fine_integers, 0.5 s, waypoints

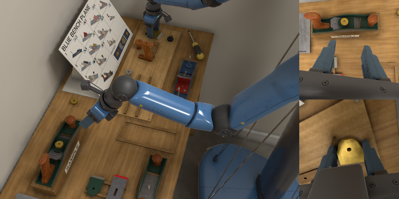R 518 -519 19, 0 0 -100, -43 -90 0, 50. L 695 161 253, 57 -5 -82, -38 -90 -21, 50. Base. Camera 456 839 1269, 4 -60 -80, -100 -6 0
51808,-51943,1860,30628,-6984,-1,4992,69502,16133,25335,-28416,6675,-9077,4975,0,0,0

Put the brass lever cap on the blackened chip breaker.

51640,-51322,4683,30975,-6004,770,4399,69480,16146,25344,-28417,6675,-9079,4975,-6,6,0
